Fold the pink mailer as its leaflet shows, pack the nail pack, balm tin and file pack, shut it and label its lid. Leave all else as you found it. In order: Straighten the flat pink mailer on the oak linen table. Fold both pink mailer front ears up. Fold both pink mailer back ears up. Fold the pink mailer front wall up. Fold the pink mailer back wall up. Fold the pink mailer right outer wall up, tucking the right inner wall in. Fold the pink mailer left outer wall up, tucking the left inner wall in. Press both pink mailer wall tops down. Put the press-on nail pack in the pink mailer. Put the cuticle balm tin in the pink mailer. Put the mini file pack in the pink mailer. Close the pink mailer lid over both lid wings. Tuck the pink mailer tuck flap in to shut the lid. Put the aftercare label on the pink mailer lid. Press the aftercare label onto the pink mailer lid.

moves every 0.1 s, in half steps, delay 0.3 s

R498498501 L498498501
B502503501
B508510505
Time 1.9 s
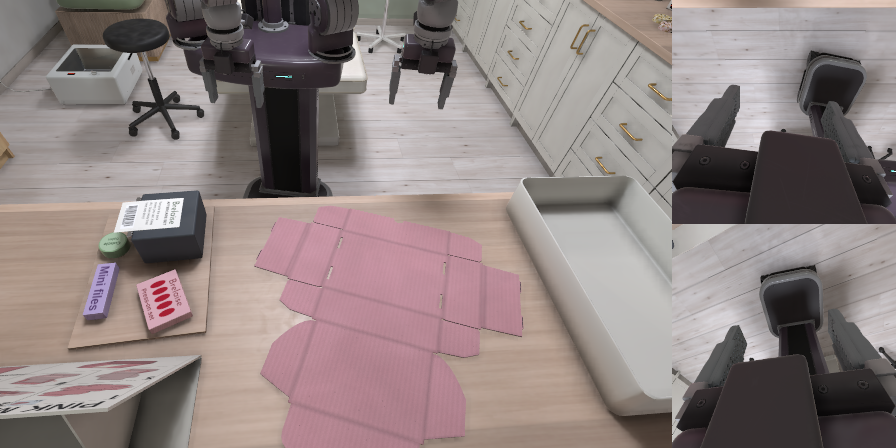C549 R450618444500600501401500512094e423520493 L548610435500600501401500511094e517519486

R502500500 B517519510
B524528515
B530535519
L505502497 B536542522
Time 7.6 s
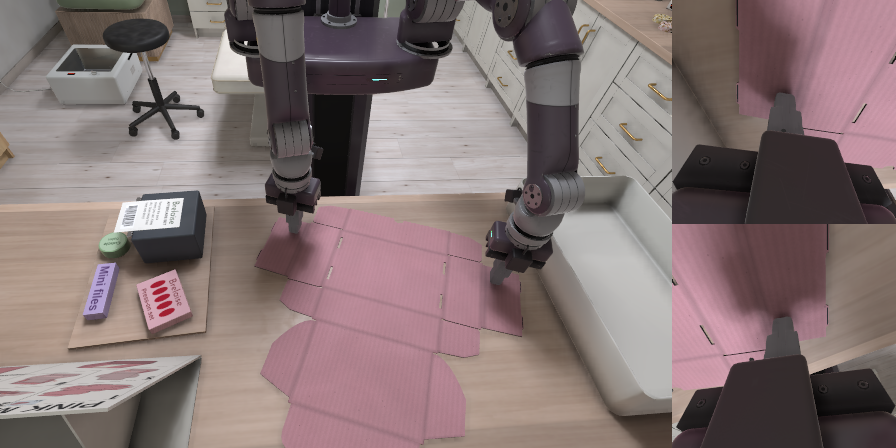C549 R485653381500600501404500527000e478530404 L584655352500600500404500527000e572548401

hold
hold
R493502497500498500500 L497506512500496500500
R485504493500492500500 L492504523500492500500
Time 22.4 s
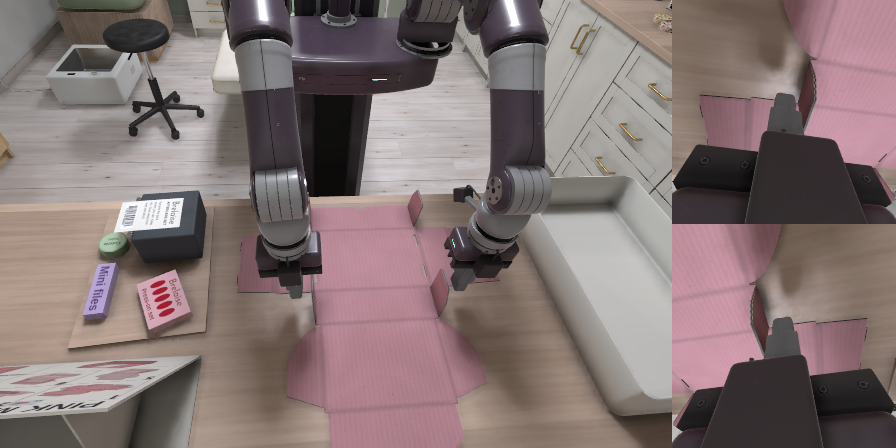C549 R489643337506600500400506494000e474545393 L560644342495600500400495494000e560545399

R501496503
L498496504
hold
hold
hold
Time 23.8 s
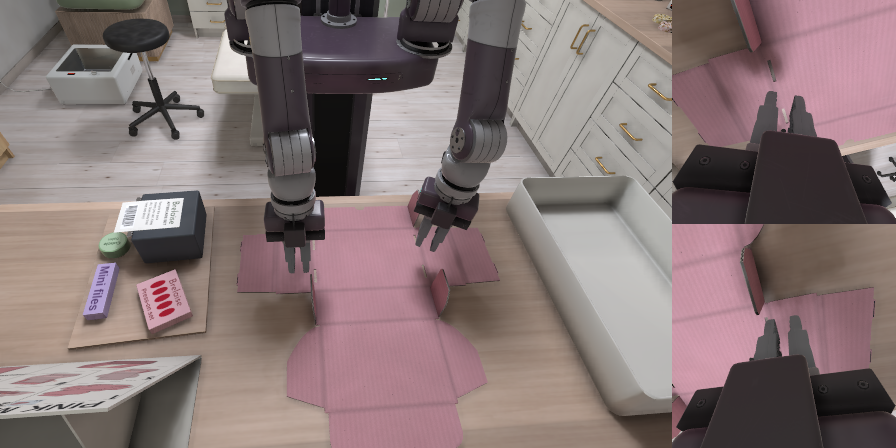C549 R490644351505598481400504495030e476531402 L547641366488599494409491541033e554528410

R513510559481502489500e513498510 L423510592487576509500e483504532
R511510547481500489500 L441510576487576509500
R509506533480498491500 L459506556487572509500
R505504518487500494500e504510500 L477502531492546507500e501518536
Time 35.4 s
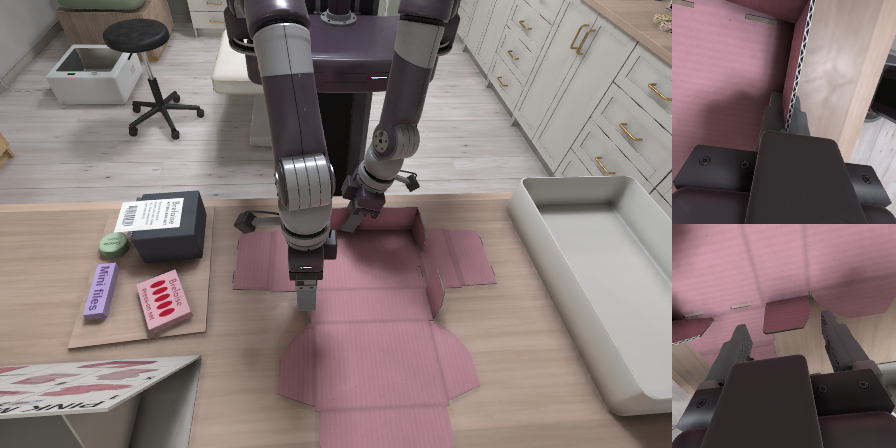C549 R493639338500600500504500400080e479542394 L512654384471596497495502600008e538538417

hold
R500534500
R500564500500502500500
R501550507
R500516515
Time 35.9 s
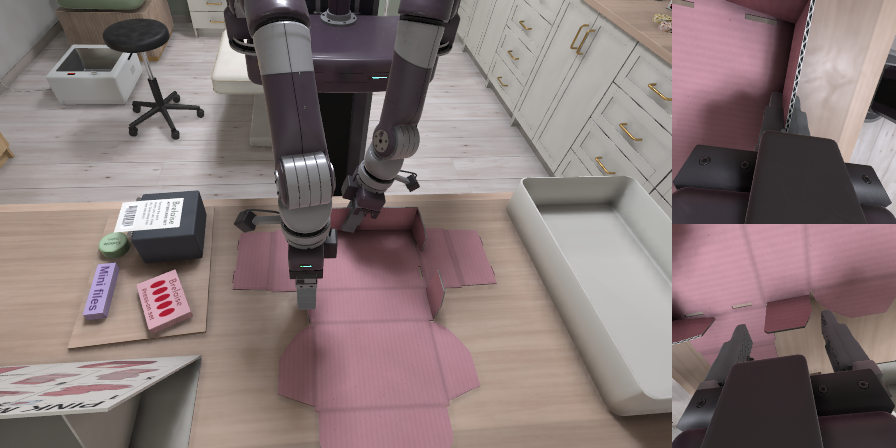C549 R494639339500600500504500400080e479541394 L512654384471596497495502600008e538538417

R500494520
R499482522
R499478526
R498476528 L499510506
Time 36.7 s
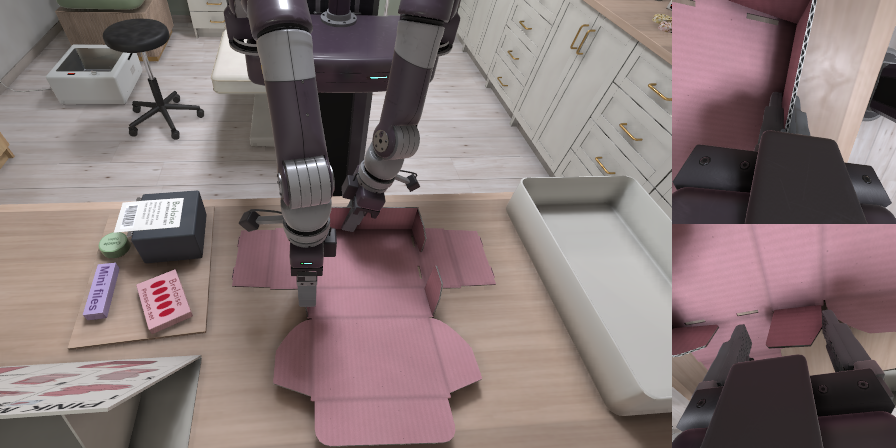C549 R493643344500600498503498400082e479540395 L513654385471596498496501600008e538538417

R497498556
R497506554
R496512551
R495518548
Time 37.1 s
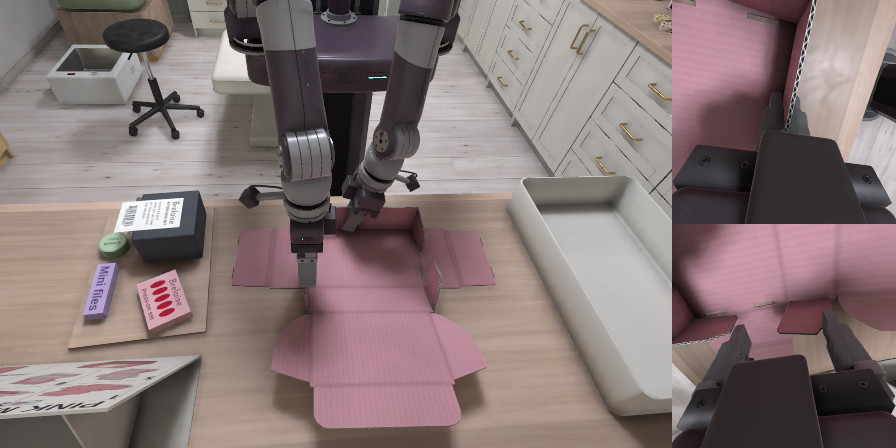C549 R493638350500600496504496400082e479531400 L512654385471596498496501600007e538538417

R496522542
R497524536
R499526526
R501524516
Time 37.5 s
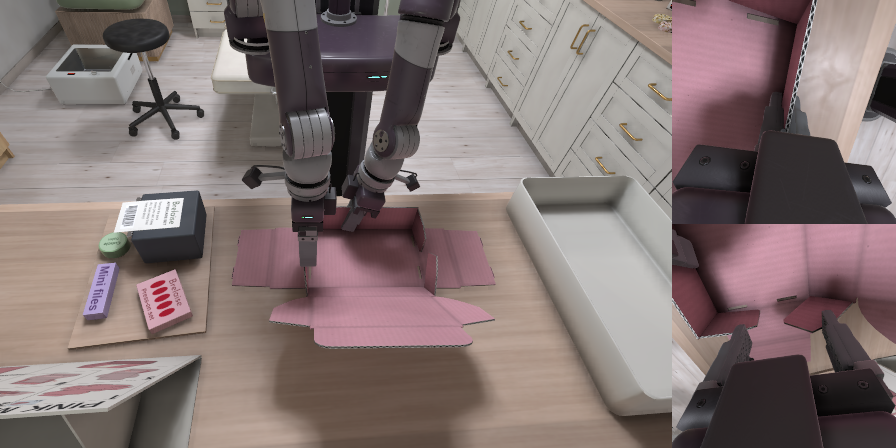C549 R493637359500600495504495400081e480526404 L512654385471596498496501600007e538538417

R507524510
R509522504
R507522503
hold
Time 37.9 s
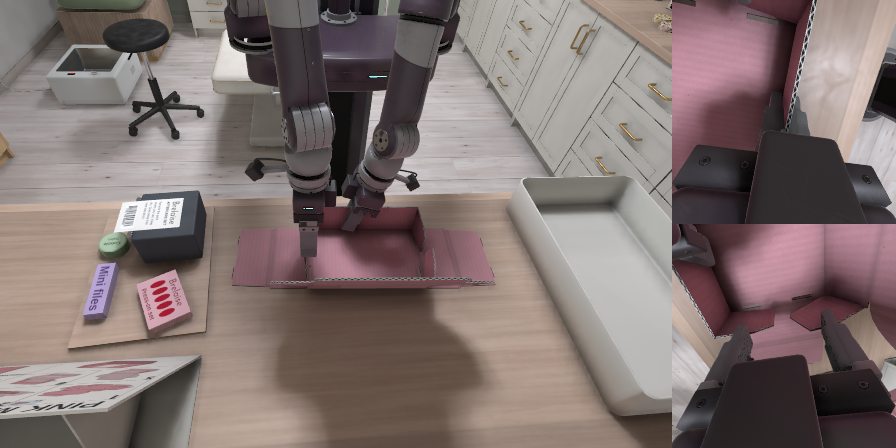C549 R493638364500600496503496400079e481525405 L512654385471596497496502600007e538538417

hold
hold
R496520505510502498494
R494520508510504498483
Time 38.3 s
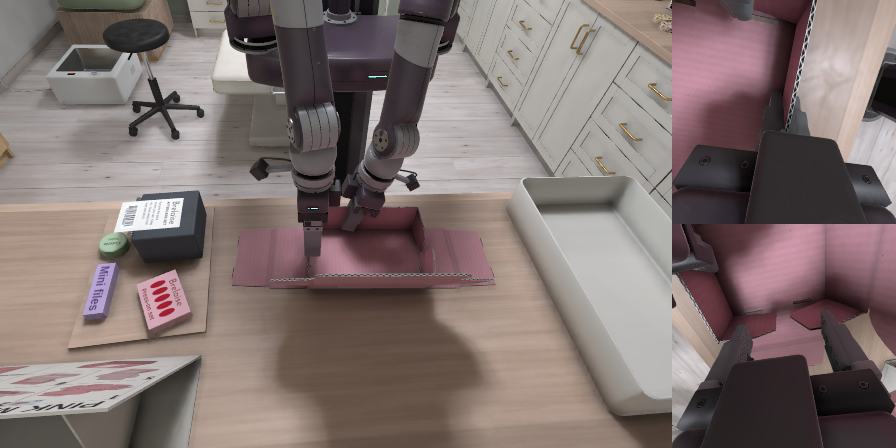C549 R495638364499600496503496400079e481525405 L512654385471596497496502600008e538538417

R493524510509502500500
R494520508506500501488
R495522506
R496520505504500500489
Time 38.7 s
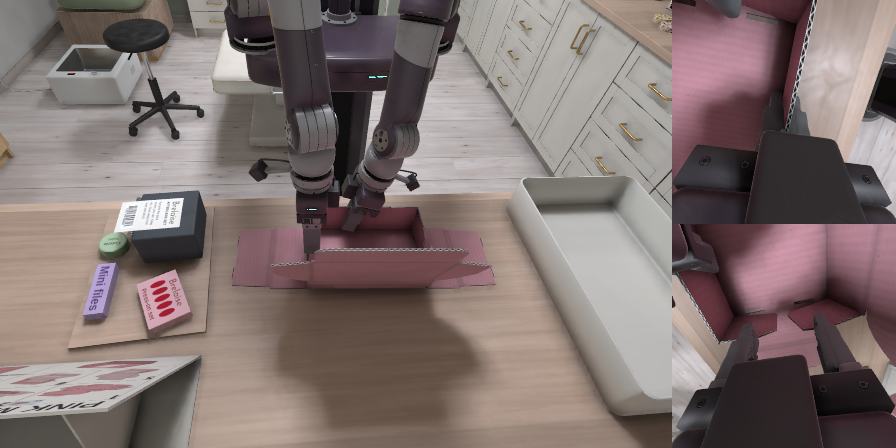C549 R495639364500600497502497400061e481525405 L512654385471596498496501600007e538538417

R496522505
R498520499501500498491
R500520500501500494500
R502518496499500488500
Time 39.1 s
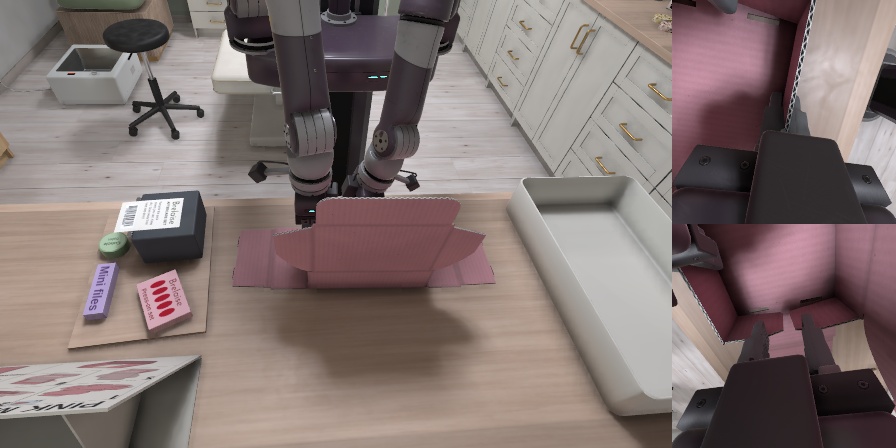C549 R494641366500600499502499400037e481527404 L512654385471596499496500600008e538538416

R504518495
R507518494
hold
R506518496
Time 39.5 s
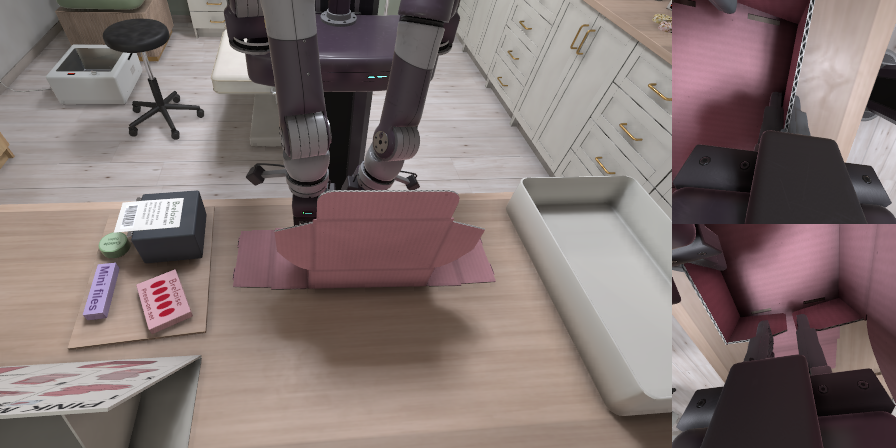C549 R494641367505600501501501400029e479527403 L512654385471596499495499600008e538538416

hold
hold
R504518495 L498510504498500499525
hold
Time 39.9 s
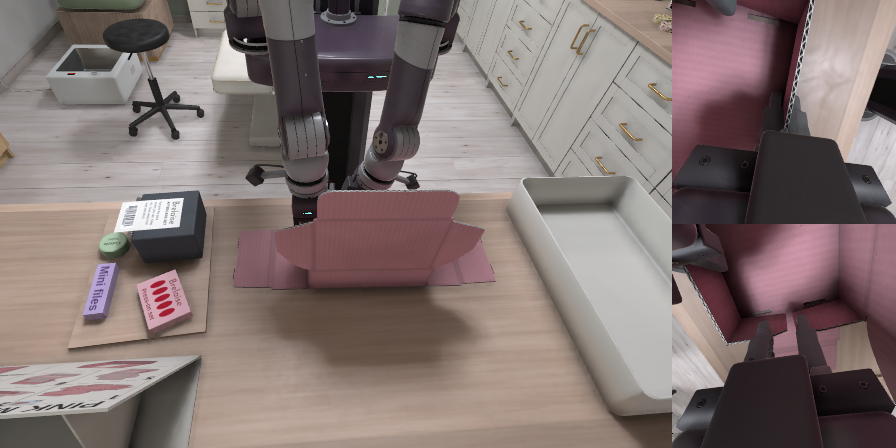C549 R494641367504600501502501400029e480527404 L512654385471596499495499600008e538538416

L499508502
hold
L503496497
L514460498
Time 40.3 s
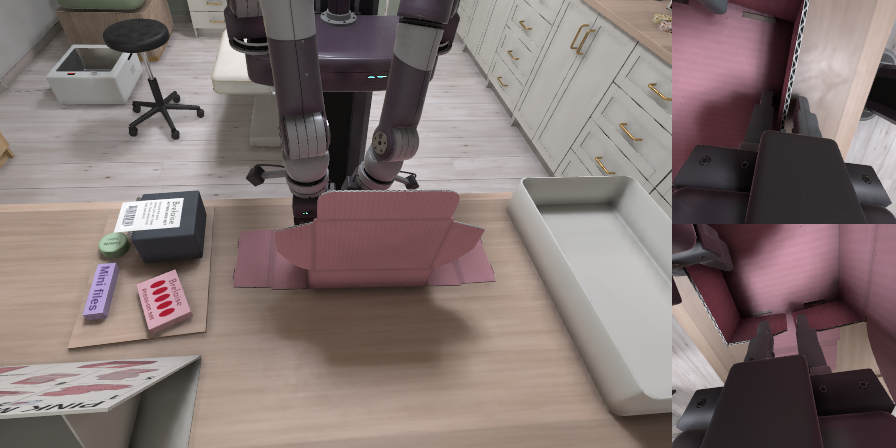C549 R494641367504600501502501400029e480527403 L512655386471596500495499600033e538538416

L525424498500498500500
L530428496500488500500
L534448493503474499500
L546462486506452496500
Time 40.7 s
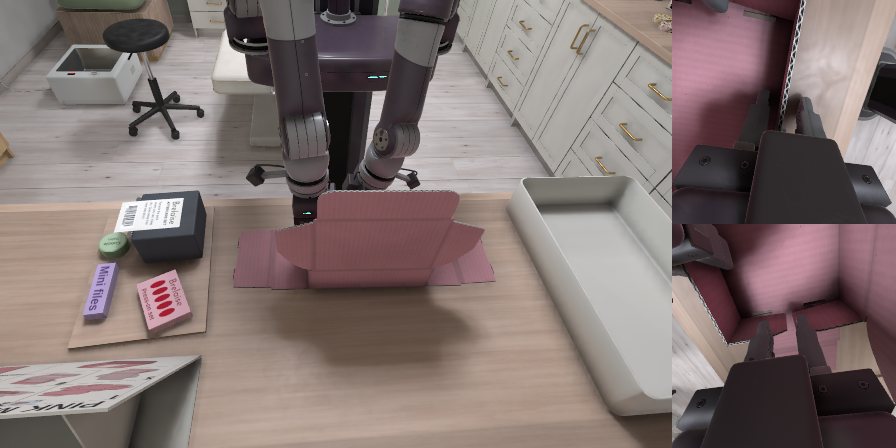C549 R494641367504600501502501400029e480527404 L513652385471596499495500600033e539536417

L557468480510432493500
L564474476510424493500
L566482475508424493500
L567490474508424493500
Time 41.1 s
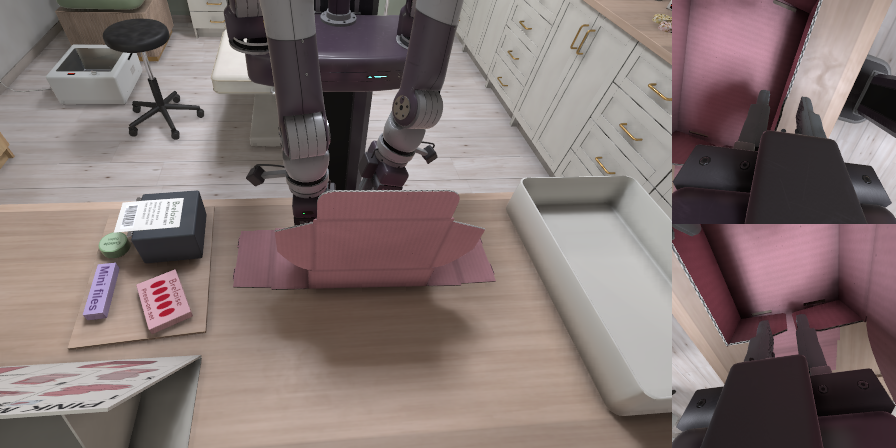C549 R494641367504600501502501400029e480527403 L521639384473596494475499597033e544524422

L567494469507424494500
L568500467507422494500
L563508467508422493500
L553520467508424493500
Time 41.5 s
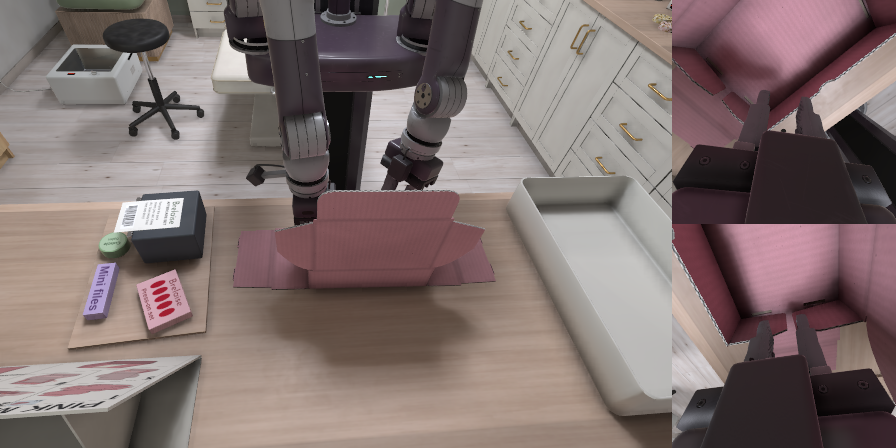C549 R494641367504600501502501400029e480527404 L535635379483598487427497568033e549518420

L540526470508428493500
L523518480504454495500
L509506491
hold
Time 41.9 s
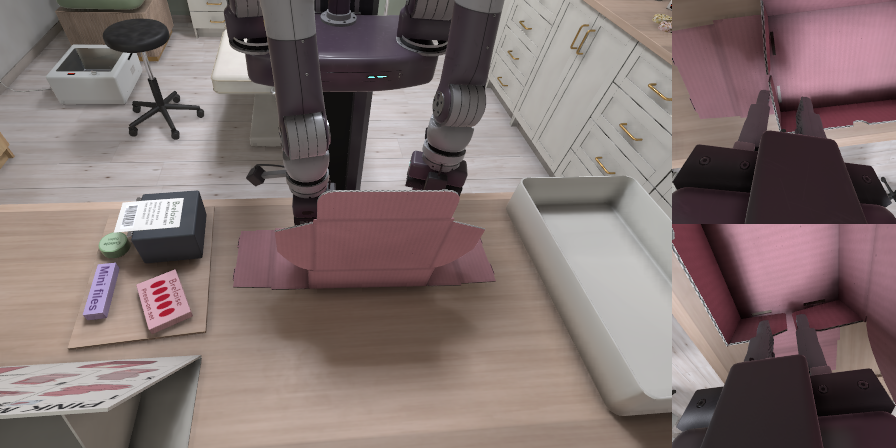C549 R494641367504600501502501400029e480527404 L548636372496599486402498517033e552519414

hold
hold
hold
L500502496
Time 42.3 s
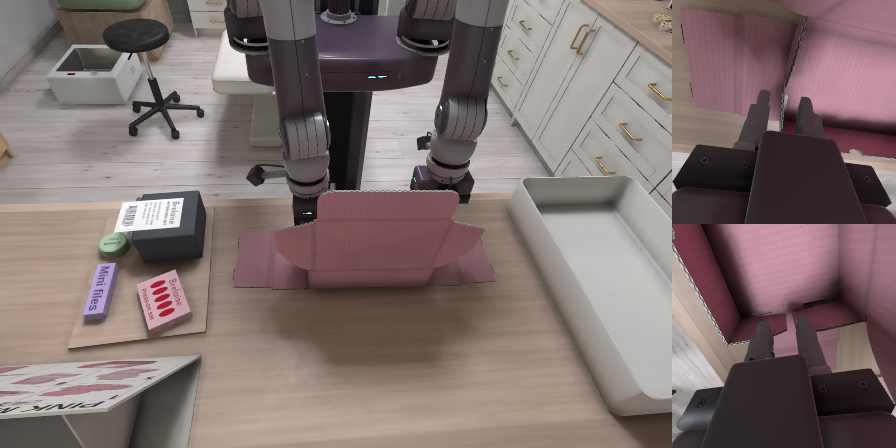C549 R494641367504600501502501400029e480527404 L550638370500599488400500497033e552522411

hold
L502502496
hold
hold
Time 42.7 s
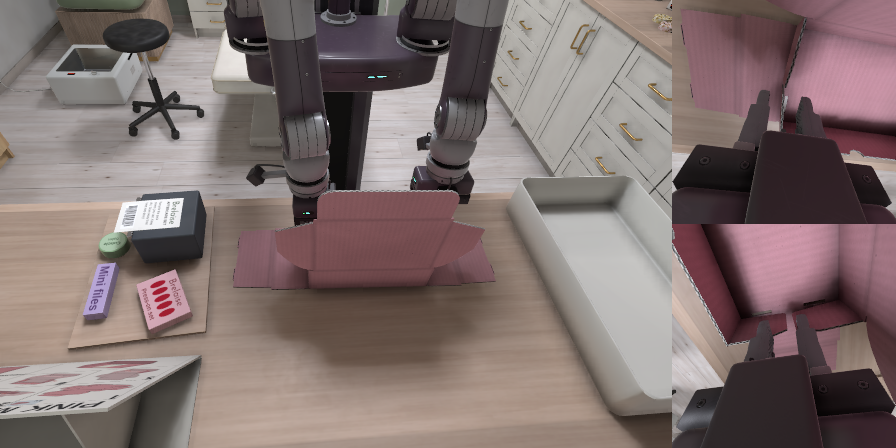C549 R494641367504600501502501400029e480527404 L550639369500599488400500497033e552522411

hold
L495532496
L492564494500498500480
L494568493
L497556492
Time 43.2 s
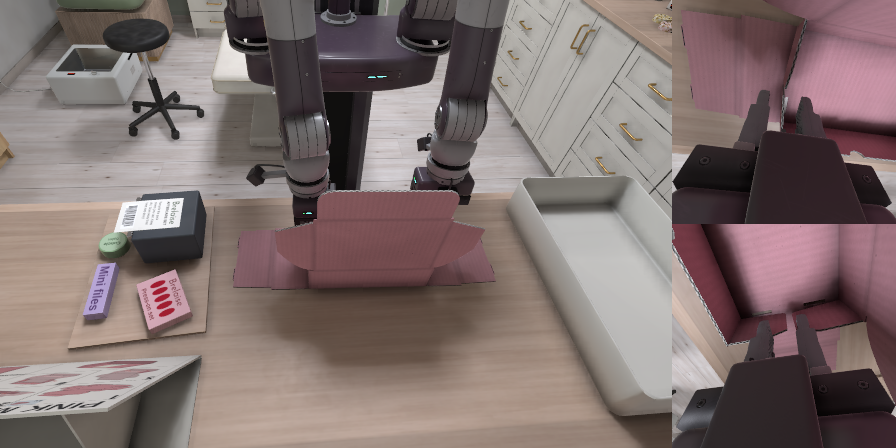C549 R494641367504600501502501400029e480527404 L550639369500599487400500497033e552522411

L498540495
L497536497
L497526497
L497518497500500500487
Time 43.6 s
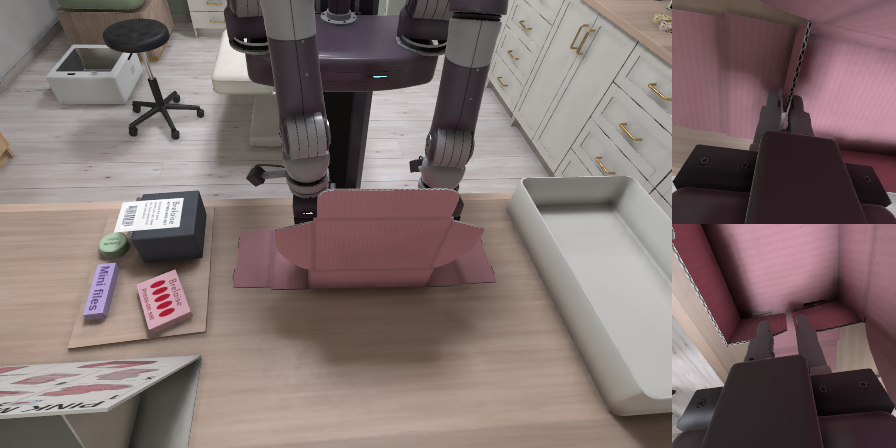C549 R494641366504600501502501400029e480527403 L549652368501599488400500496013e551532406

L499512497
hold
hold
R502516496
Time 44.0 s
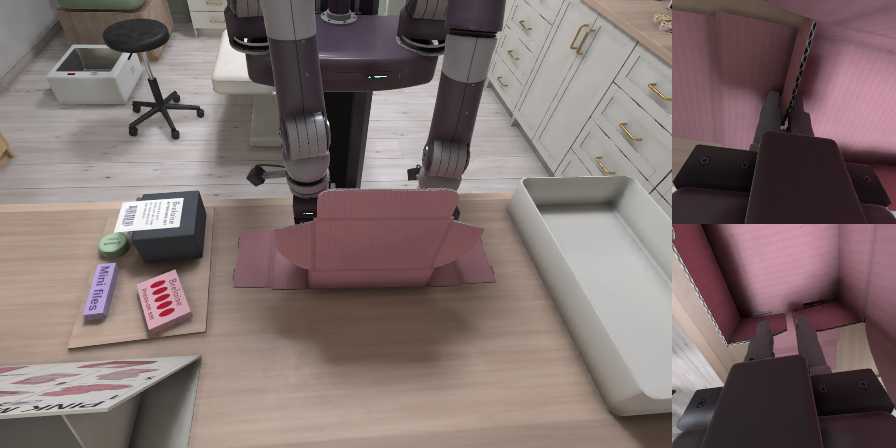C549 R495641366504600500502500400028e480527403 L549656367501599488400500497007e551536404

R501508498
R501498498
R502488496
R502478496
R501482498
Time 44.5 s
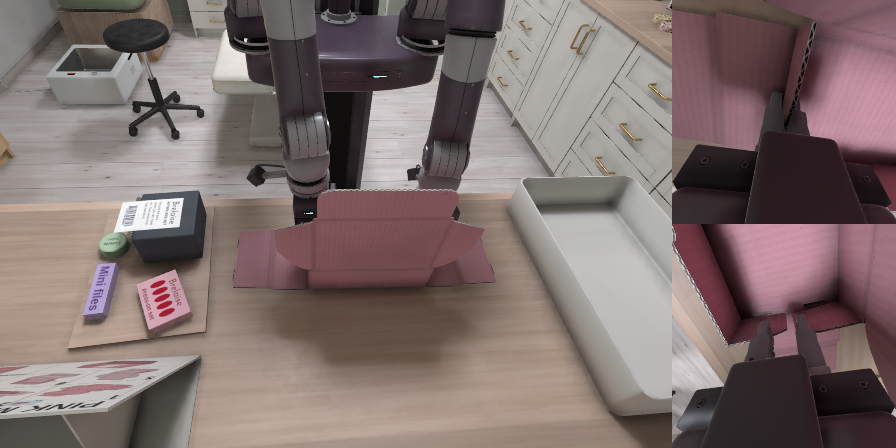C549 R495641366504600501502500400028e480527404 L549656367501599488400500496007e550536404

R500494500
hold
hold
hold
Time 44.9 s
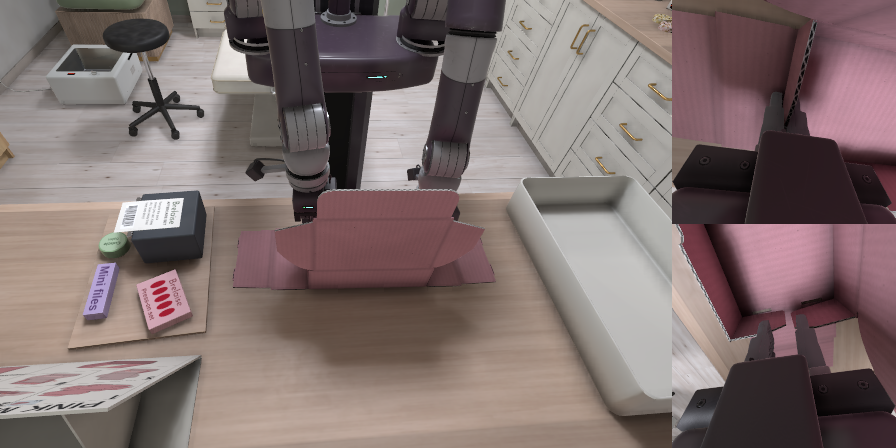C549 R495638366505600500501500400028e479525405 L549656367501599488400500496007e550536404

hold
R501500498
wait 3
R500488500
R496478500500506500500
R472480498498536504500
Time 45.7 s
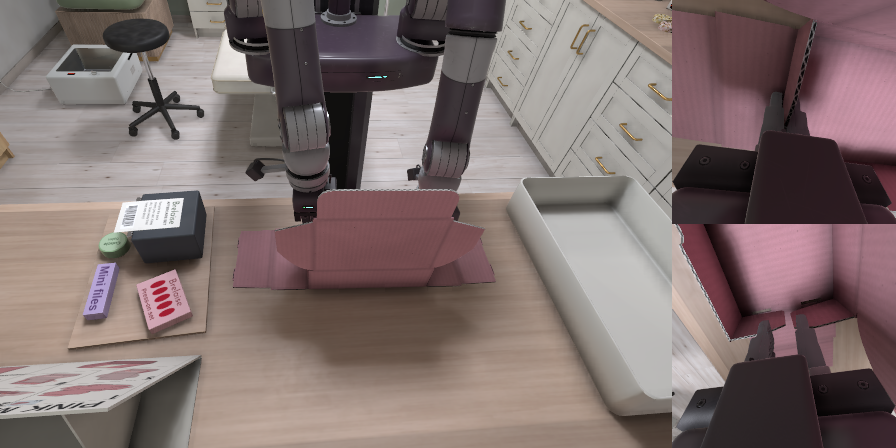C549 R495638366505600500501499400028e479525405 L549656367501599488400500496007e550536404

R445486499496568509472
R428492500493582510500
R417498499493586510500
R413506498493586510500
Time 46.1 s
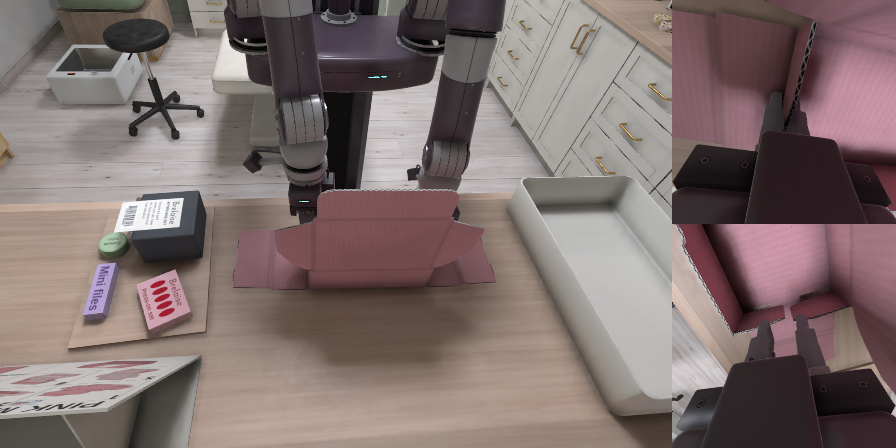C549 R492635366504600498490499401028e478522407 L549656367501599488400500496007e550536404

R414512496492586512500
R417526499494586513500
R422538497495584511500
R431552497493578510500
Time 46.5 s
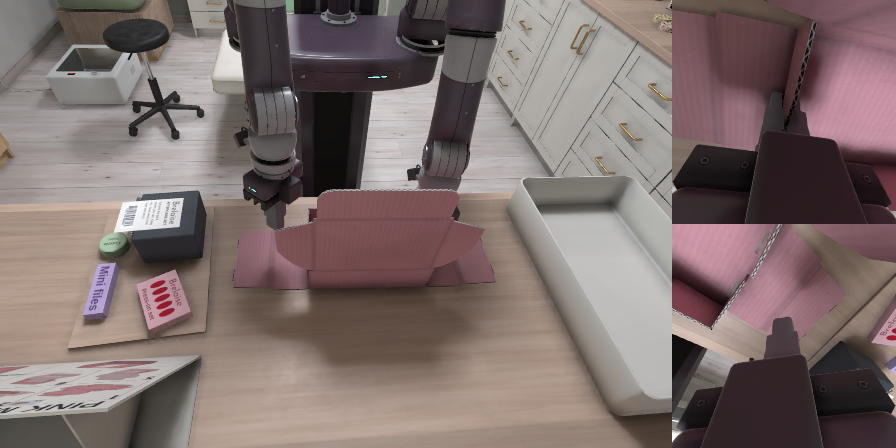C549 R475634366494600494434491426000e471519408 L549656367501599488400500496007e551536404

R444562498493566510500
R461562500497540507500
R476556500498514504500
R489542499
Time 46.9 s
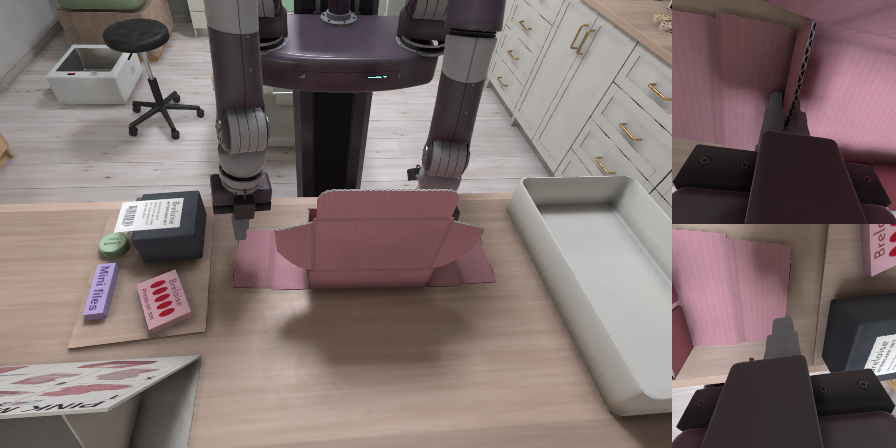C549 R459642365483599497404483479000e465526403 L549656367501599488400500496007e551536404

R497528501
R500516500
R500512500
hold
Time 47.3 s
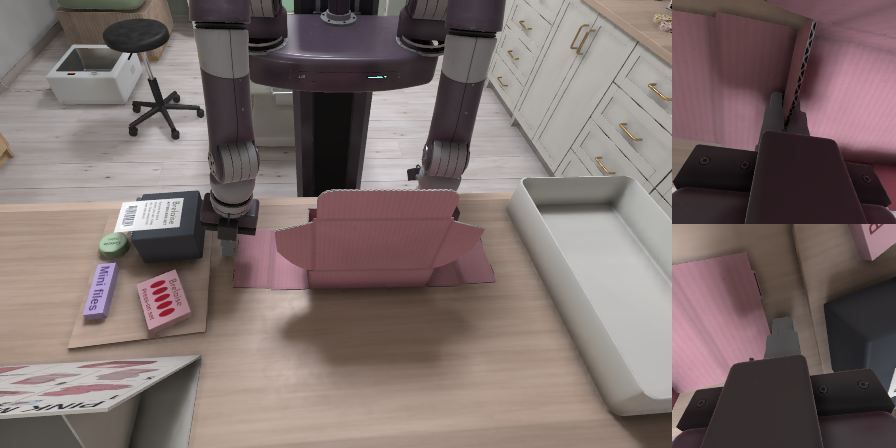C549 R453654365479598499402479496000e463537398 L549656367501599488400500496007e551536404

hold
hold
R505500498
R510500498
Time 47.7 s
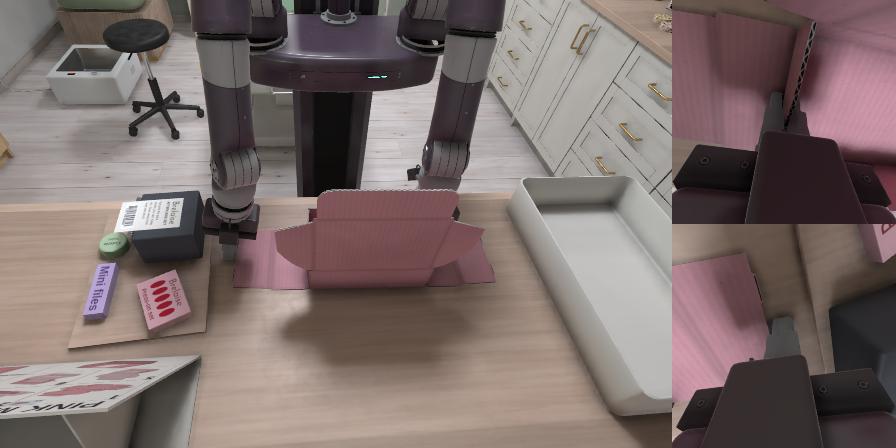C549 R452656365479598499402479496000e463538398 L549656367501599488400500496007e550536404

R512498499
R513498500
R511498501
R509498500
R507494499500500496500
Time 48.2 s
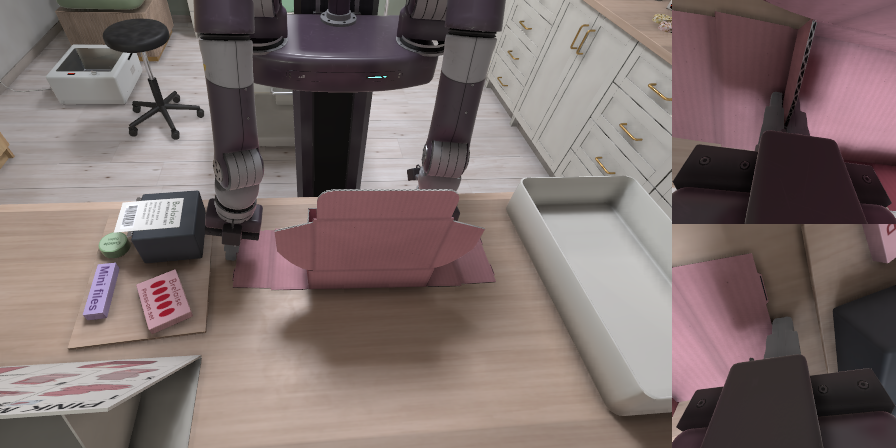C549 R454656365479598499402479496000e464538398 L549656367501599488400500496007e551536404

R506488501501500489500
R506482501502500481500
R506476501501500474500
R508472502501500470500
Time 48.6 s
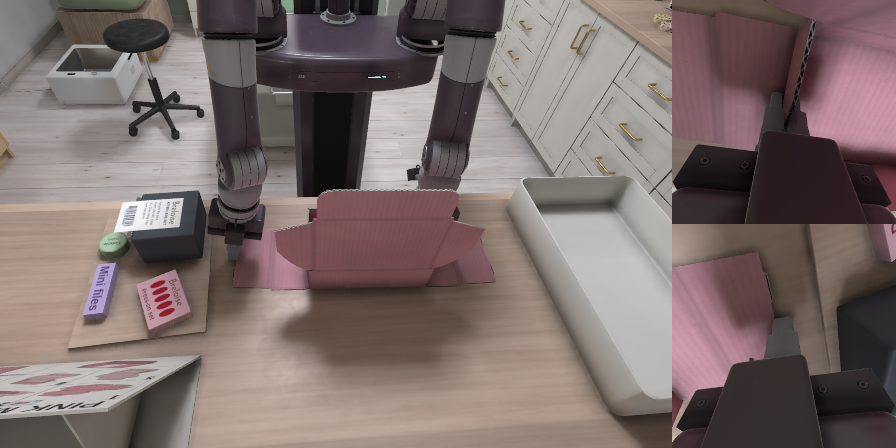C549 R455656365480598499402480496000e465538398 L549656367501599488400500497007e551536404

R511468501502500466500
R513464501503500464500
R517462501501500463500
R523462502501500463500
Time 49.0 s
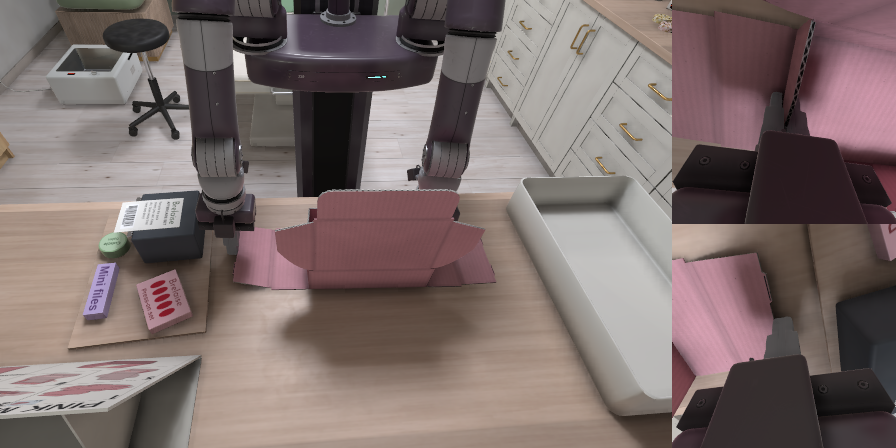C549 R456651365497600500400497496000e458532399 L549656367501599488400500497007e551536404

R528466502501500463500
R532492502498502462500
R533520500493504462500
R530536501492506470500
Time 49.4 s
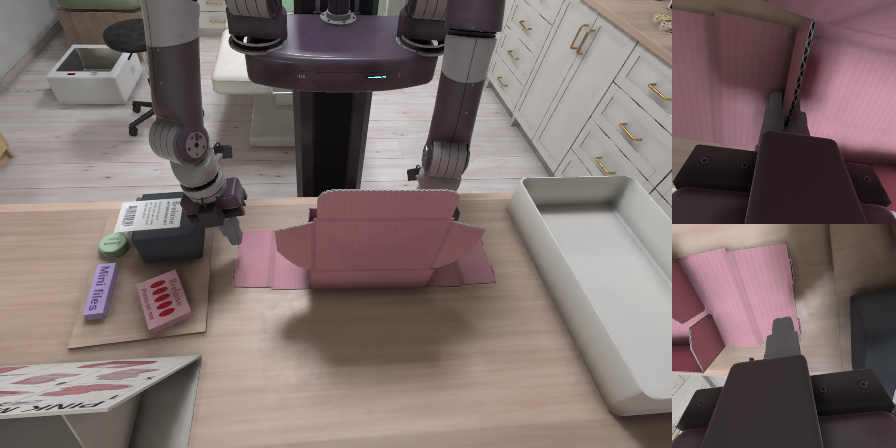C549 R460643365524597501403524496000e451528402 L549656367501599488400500497007e551536404

R527538504492506479500
R524512505494504489500
R521484503497500497520
R519470502
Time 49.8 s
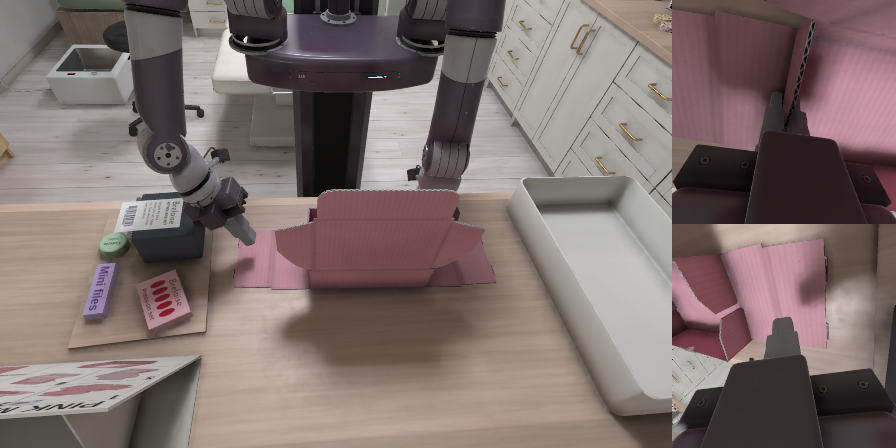C549 R467645365549587496413548497000e446534401 L549656367501599488400500497007e551536404

R519470502503500503540
R522476501503500503526
R524482500503498503500
R535486501500500500500
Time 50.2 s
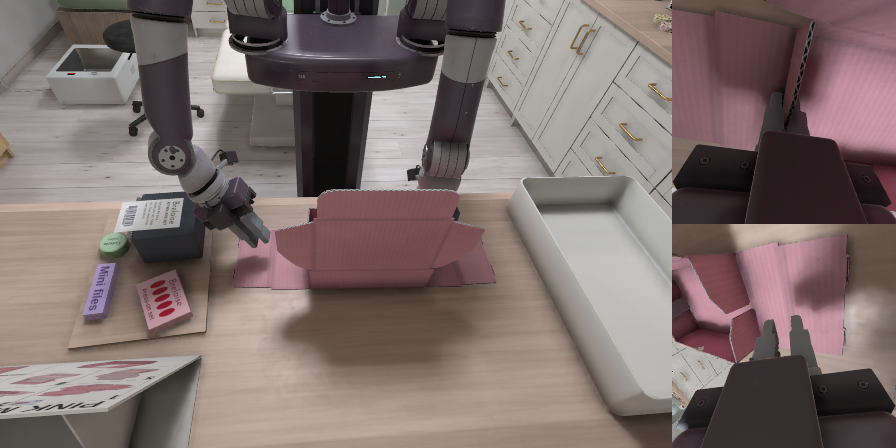C549 R472643366552585493415552497034e448532402 L549656367501599488400500497007e551536404

R547488502496502494500
R553494504494502489500
R549498503493504486496
R545504503494504484500
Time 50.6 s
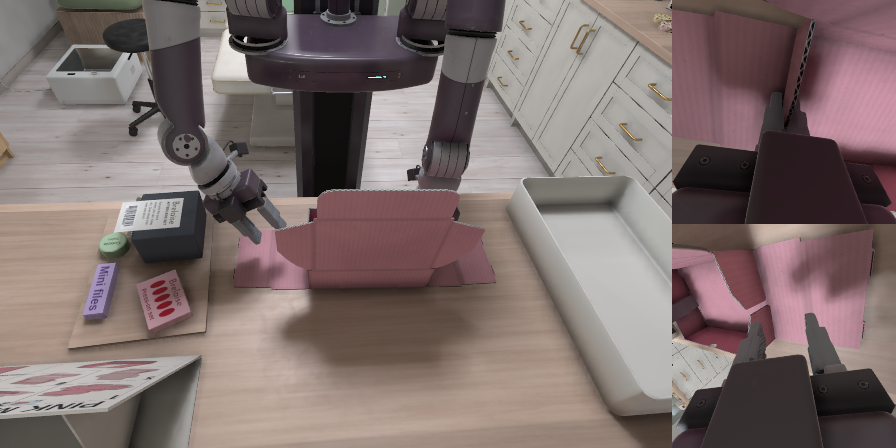C549 R477639366551586494414551497046e451530403 L549656367501599488400500497007e551536404

R539506502494504484496
R530500503495504487500
R523494502497504492507
R519498502503500503500
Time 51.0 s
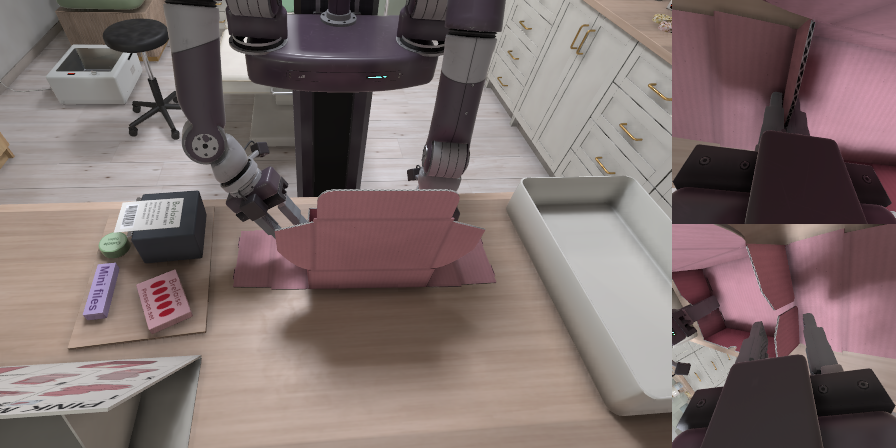C549 R489639366559580489420559497038e456532404 L549656367501599488400500497007e550536404

R515504500506494516500
R512506499509492519500
R507506499509494519500
R503508499509494519500
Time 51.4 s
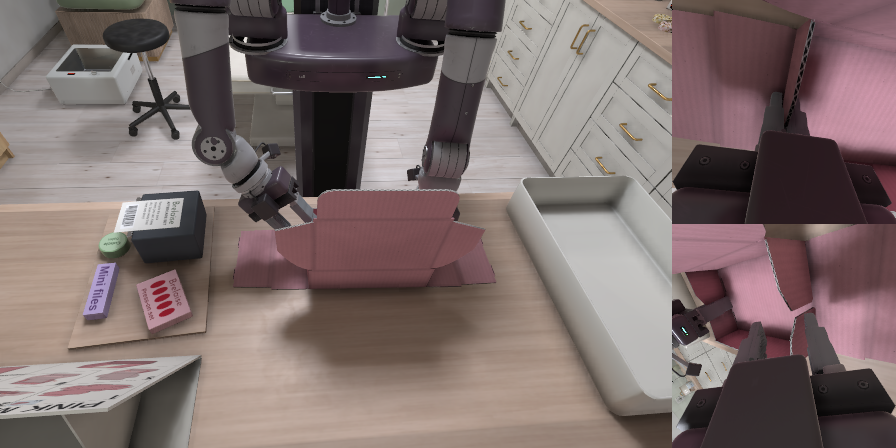C549 R493639366561578487421562498045e458532404 L549656367501599488400500497007e551536404

R504508500508494521503
R506512501508496526500
R504518500507498534500
R504522500503498537500
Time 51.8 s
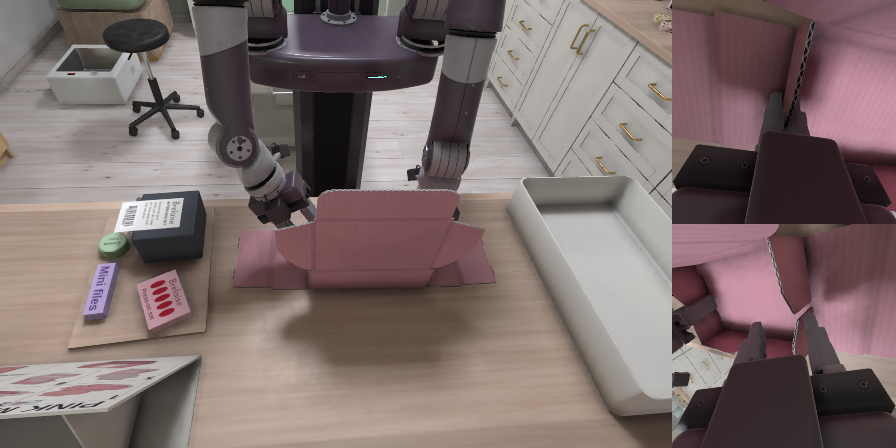C549 R495641366550587496413550497045e463530402 L549656367501599488400500497007e550536404

R504524500499500537493
R502528501497500536500
R500528500498500534488
R498526499498500528500
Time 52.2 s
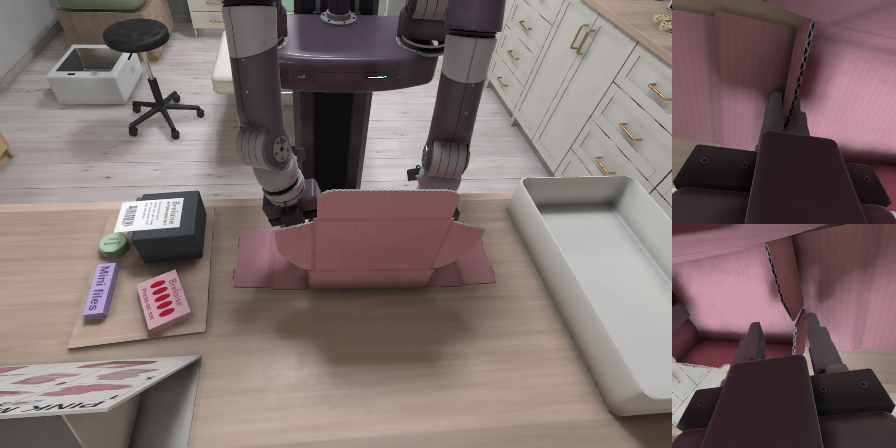C549 R495645366528596502404529497048e472530401 L549656367501599488400500497007e550536404

R496522500498500519500
R491512500
R488504501498500504491
R488498501
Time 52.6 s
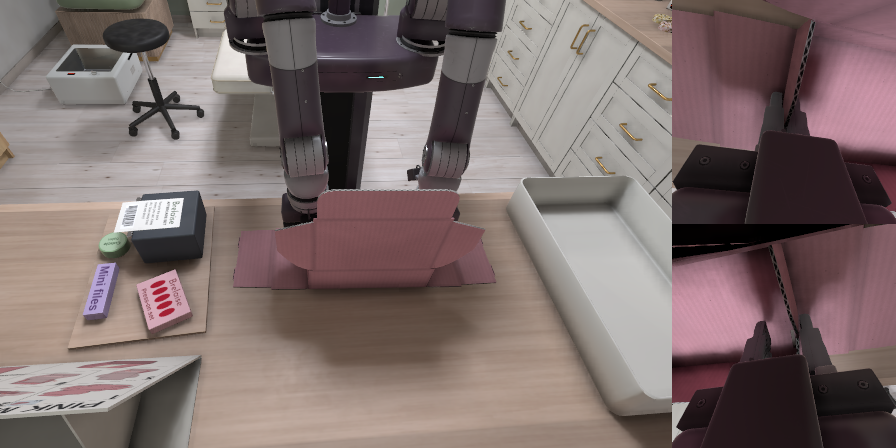C549 R495651366504600501400504496035e482533399 L549656367501599488400500497007e550536404

R491494500500500500492
R494492499
R496494500
R497496501
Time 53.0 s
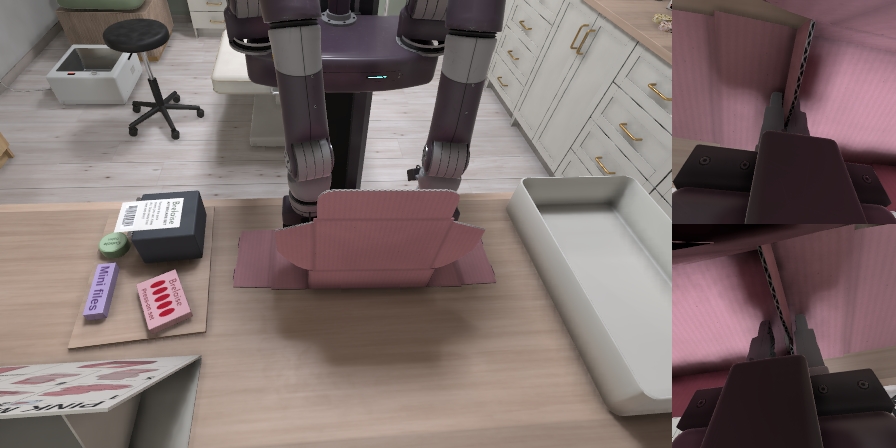C549 R493652366500600500400500496026e482534399 L549656367501599488400500497007e550536404

hold
hold
R500500500500500500482
hold
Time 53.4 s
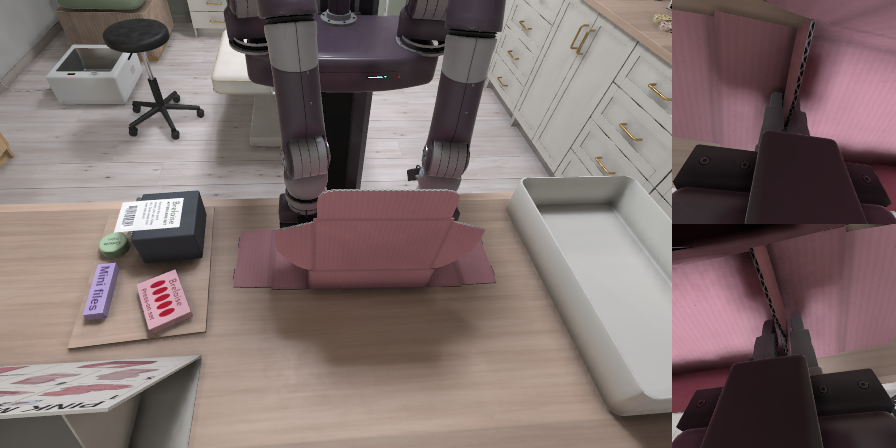C549 R492651366500600500400500496018e481533399 L549656367501599488400500497007e550536404

hold
hold
hold
R500496500
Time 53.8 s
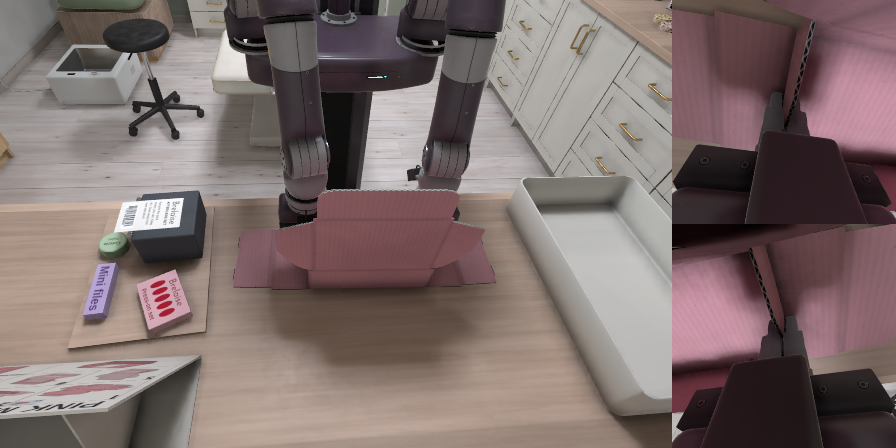C549 R492651366500600500400500496007e481533399 L549656367501599488400500497007e550536404

R500496500500500500510
R500500500500500504503
R499506502499500511500
R499510502500500515500
R500510500499500517500
hold
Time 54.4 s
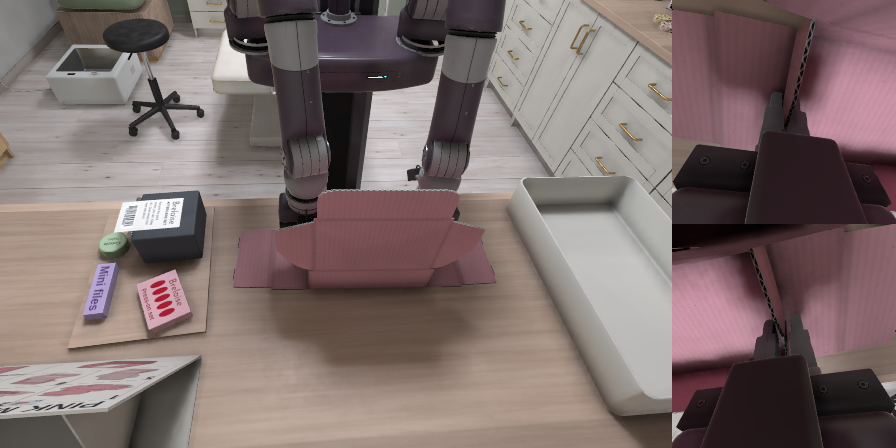C549 R492651366499600500400499496016e482533399 L549656367501599488400500496007e550536404

R500502500500500504500
hold
hold
R500500500500500500516
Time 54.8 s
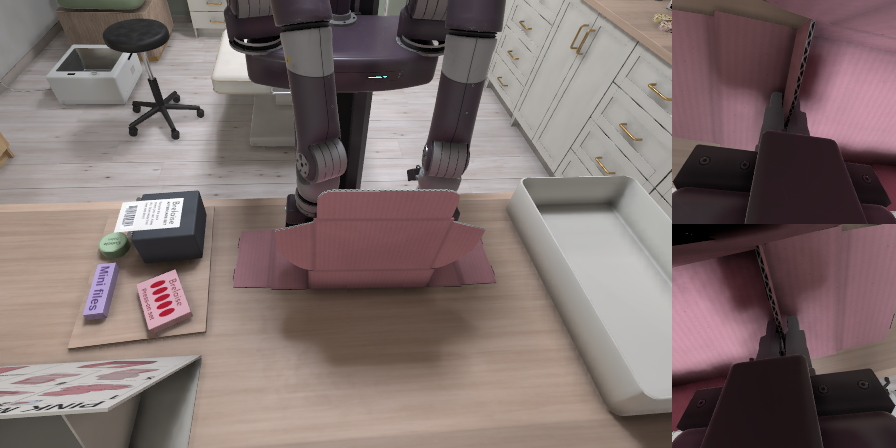C549 R492653366489599499401489496010e485536400 L549656367500599488400500496007e550536404

hold
hold
hold
R501496498496500498500
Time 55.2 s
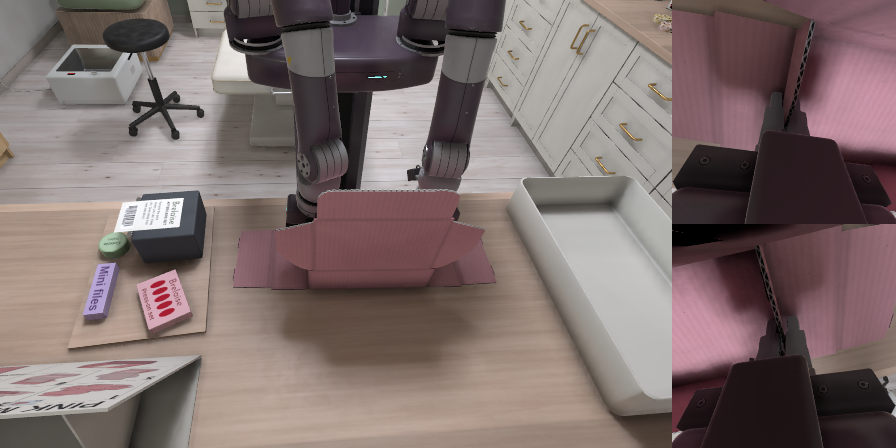C549 R492653366488599500401488496020e486536400 L549656367501599488400500497007e550536404

R503476493487500485500
R502452490479500475500
R499426497482500481500
R493416506494500495500
